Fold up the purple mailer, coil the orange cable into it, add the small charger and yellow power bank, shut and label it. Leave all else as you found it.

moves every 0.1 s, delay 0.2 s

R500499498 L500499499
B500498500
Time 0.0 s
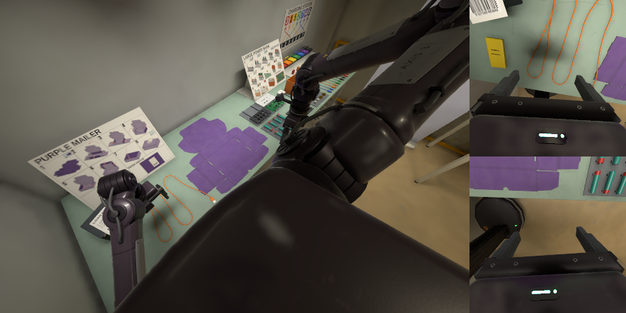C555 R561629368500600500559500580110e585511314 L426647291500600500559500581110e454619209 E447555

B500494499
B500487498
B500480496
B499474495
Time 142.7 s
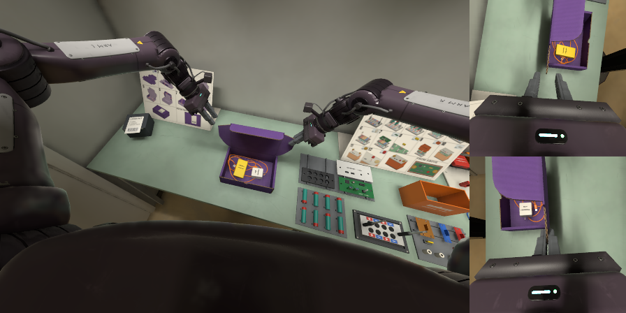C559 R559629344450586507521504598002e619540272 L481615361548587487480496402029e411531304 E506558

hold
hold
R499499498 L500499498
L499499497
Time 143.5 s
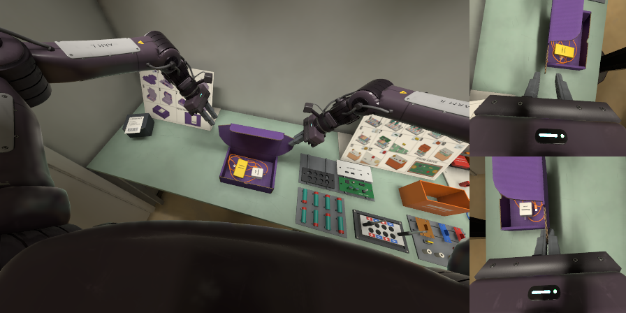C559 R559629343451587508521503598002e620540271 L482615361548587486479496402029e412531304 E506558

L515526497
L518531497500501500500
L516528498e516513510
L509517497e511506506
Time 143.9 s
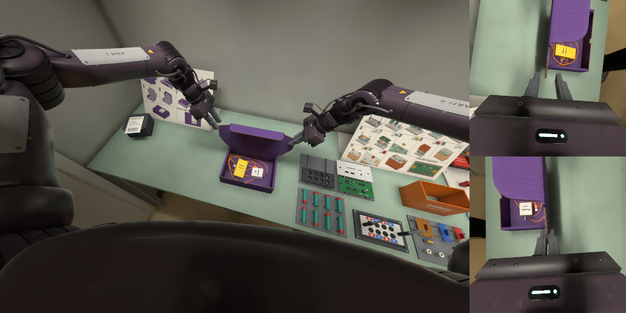C559 R559629344451587508521503598002e620540272 L486623360548587485478496403029e414534306 E506558

L502504498501500500476e506503502
hold
hold
L499499499
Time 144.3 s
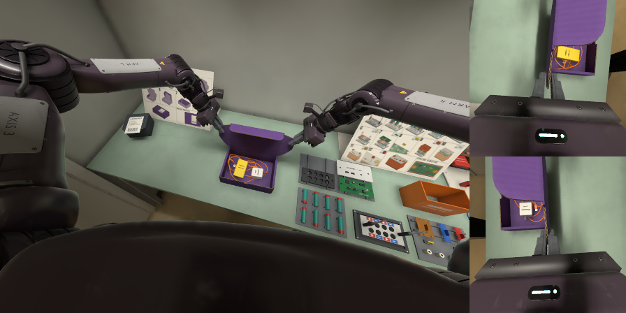C559 R559628343450586508521503598002e620539271 L489629360548587485477496403004e418537308 E506558

R499499499500502500500 L499500499500498500500
R498499496500512500500e505502493 L499500495500488501500
R496499492500524499500e512505483 L498499490500477501500
R493499487503534499500e516507474 L498500484503468500500
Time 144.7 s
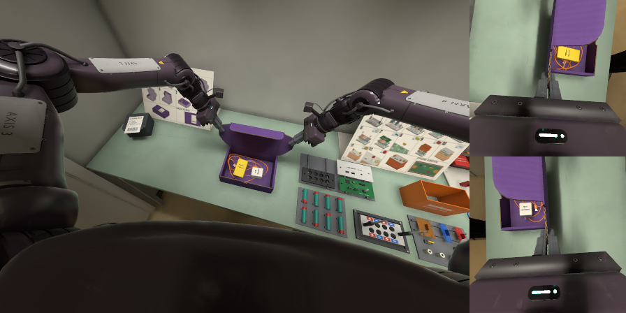C559 R559628343451587509525504597002e620540271 L489629360548587487480496402002e417537308 E506558

R490500483505539499500e514510474 L499501480506462498500
R488501482508541499500e509511482 L501502478508459496500
R487503482510541500500e503511495 L503503478509459495500
R486505484511540502500e494509511 L505505480509460493500
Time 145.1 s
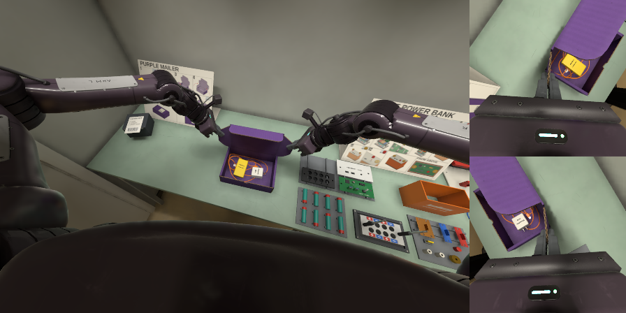C559 R556628338465586537570497571002e627542260 L489629354548586518531503405002e402541300 E506558

R486506486512538503500e487511528 L506507481509462491500
R487506489511534504500 L507506484509466491500
R488506491510530504500 L507506486508471491500
R491504494508522503500e475536531 L505505490506479493500
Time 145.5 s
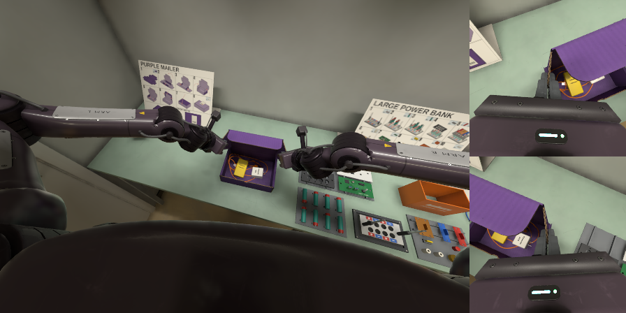C559 R550631332494576564598492518003e626548264 L491631346534576555580508441002e396548296 E506558

R493503496506513502500e483537515 L503504493504487495500
R495503495505509502500 L502503494504491496500
R494502495506509502500 L502503494504491496500
R495503495506509502500 L503504494504491496500
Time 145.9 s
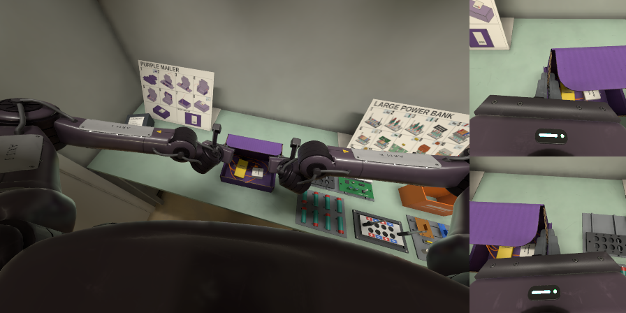C559 R547633329511568572599497488002e616561275 L493633342522568570594503467002e402556299 E506558

R494505493510510502500 L504506492508491494500
R494507491512509501500 L503508489510492493500
R495507490511504499500e490502510 L500508489510497496500
R497505492509499498500e493482522 L498506493509501499500
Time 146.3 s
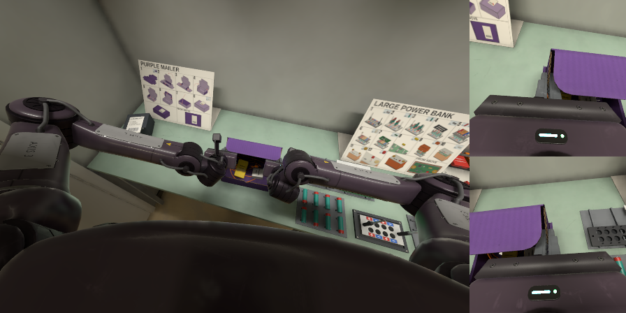C559 R546635327520559578596502474002e610581272 L495635339517559579598498481002e407558302 E506558

R499502497e496484516 L498503498505502500500
R499500499e499492507
R499499498500500500500e500496503 L499500500501500500500
Re499498502
